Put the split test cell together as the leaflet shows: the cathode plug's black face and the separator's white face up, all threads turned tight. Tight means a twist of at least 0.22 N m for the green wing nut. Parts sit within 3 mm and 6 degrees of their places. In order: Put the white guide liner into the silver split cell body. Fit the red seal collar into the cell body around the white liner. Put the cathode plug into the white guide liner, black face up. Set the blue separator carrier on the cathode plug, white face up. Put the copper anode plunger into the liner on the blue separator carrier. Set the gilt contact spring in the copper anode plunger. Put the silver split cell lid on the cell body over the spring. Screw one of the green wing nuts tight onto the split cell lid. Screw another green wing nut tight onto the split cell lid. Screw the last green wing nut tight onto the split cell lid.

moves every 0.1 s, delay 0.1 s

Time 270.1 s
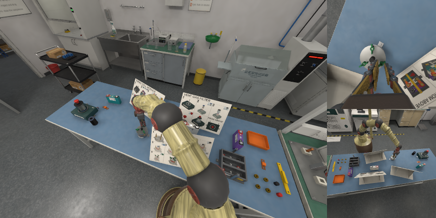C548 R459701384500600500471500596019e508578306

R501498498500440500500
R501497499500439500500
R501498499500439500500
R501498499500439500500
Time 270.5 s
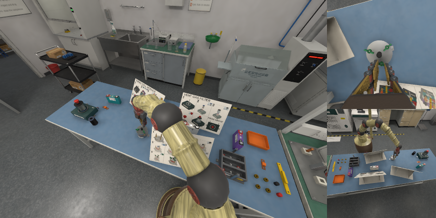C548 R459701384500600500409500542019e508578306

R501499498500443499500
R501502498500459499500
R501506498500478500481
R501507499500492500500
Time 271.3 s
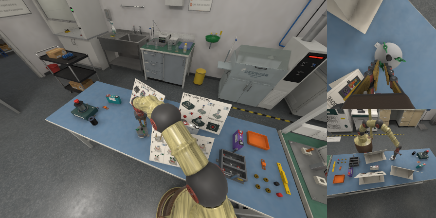C548 R459704384501600500407501464015e507580307

R502498499501545500500
R501498499500555500500
R501498499500557500500
R501498499500557500500
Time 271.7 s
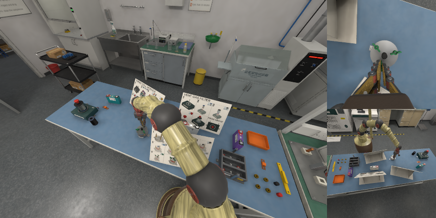C548 R459704384500600500401500515003e508579307

R501498499500556500500
R502498499500556501500
R502498499501556501500
R502497499501557500500
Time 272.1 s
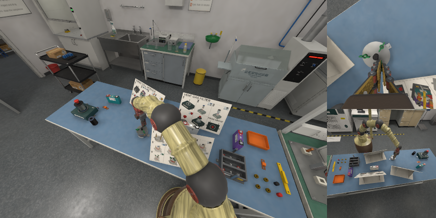C548 R459704384500600500441500581003e508580307

R502497499500557500500
R502497499500556500500
R502497499501556501500
R502497499501556501500
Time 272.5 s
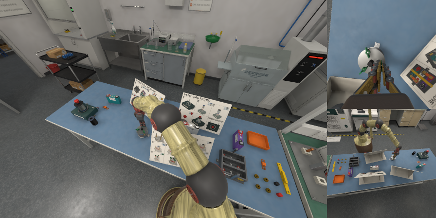C548 R459704384500600500515500599003e508580307

R502497499500557501500
R502497499500557501500
R502497498501557500500
R502497498501556500500
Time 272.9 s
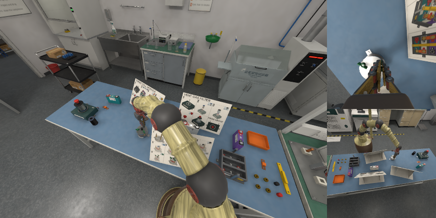C548 R459704384500600499580500560003e508580307

R502497498501556500500
R502497498501556501500
R502497498501557500500
R502497498501557500500
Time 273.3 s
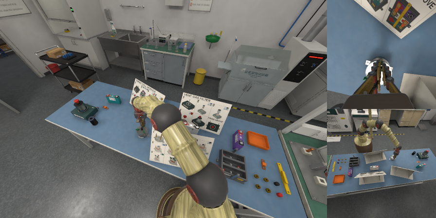C548 R459704384500600500599500487003e508579307

R501497498501557500500
R501497498501556500500
R501497499501556500500
R501497499500556500500
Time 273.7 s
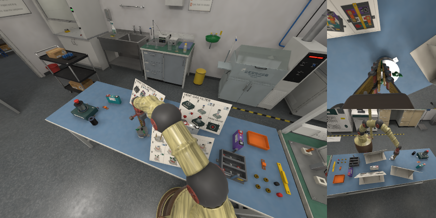C548 R459704384500600500561500421003e508579307

R501497499500557500500
R501497499501557500500
R501497499501553500500
R501497499501535500500
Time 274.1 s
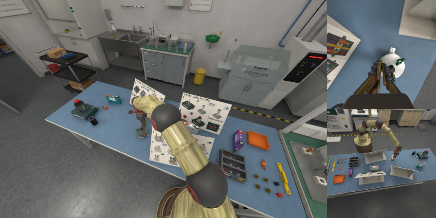C548 R459704384500600500488500401003e508580307

R501497499500516500500
hold
hold
R501497499500502500510
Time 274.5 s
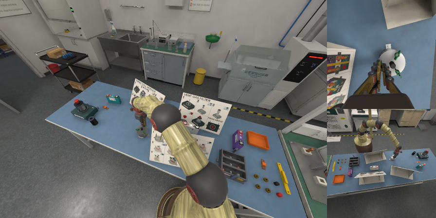C548 R459704384500600500459500409003e508580307

R501497499500502500506
hold
hold
hold
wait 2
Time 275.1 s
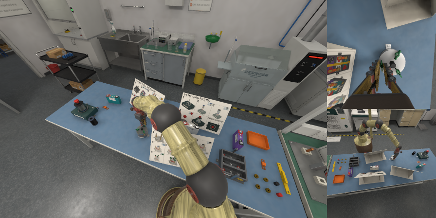C548 R459704384500600500458500409012e508580307

hold
R501498498
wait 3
R501487499501500500540
R501474498501500500540
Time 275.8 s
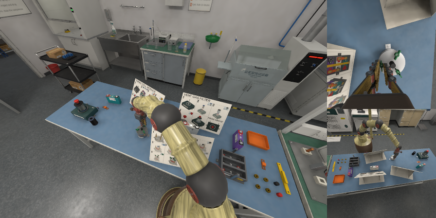C548 R459704384500600500457500409012e507580307

R504457494500500500540
R509451486500500500540
R515450477500500500540
R519454468500500500540
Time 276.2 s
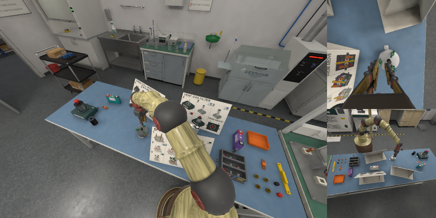C548 R461688381500600501457501410024e511571302

R521459465499500500540
R521462466499500500540
R517470474499500499540
R512479481499500499540
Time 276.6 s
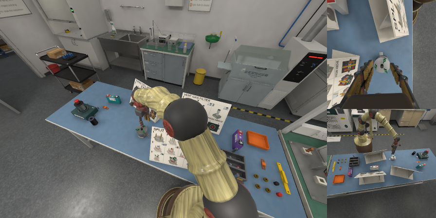C548 R469672368500600501457501410059e518557289

R506490490499500499540
R502496496499500500540
R501498498499500500540
R501498499500500500540
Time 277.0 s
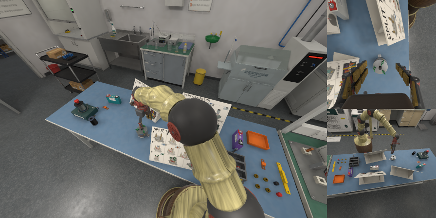C548 R471669365500600500457500410094e521553285

R501497498500500500533
hold
R501498498
hold
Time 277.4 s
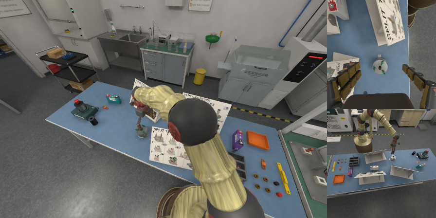C548 R471669365500600500457500410129e521553285

hold
hold
hold
hold
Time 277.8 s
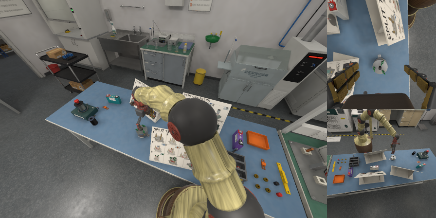C548 R471669365500600500457500410132e521553285

hold
hold
hold
hold
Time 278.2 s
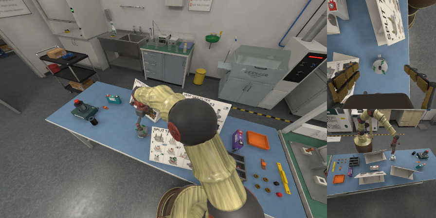C548 R471669365500600500457500410132e521553285

done
